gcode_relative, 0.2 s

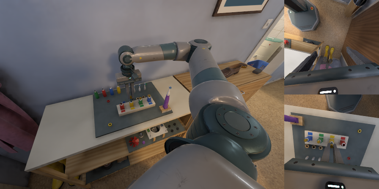R 498 -333 128, 0 0 -100, 41 91 0, 13. L 470 479 257, 0 0 -100, 0 100 0, 128. Base. Head -44 44. Camera 113 -57 599, 51 -50 -70, -70 -72 0

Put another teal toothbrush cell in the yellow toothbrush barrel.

T1 G91 G1 X-0.6 Y0.3 Z-9.0 A0.0 B0.0 C0.0 S0.0
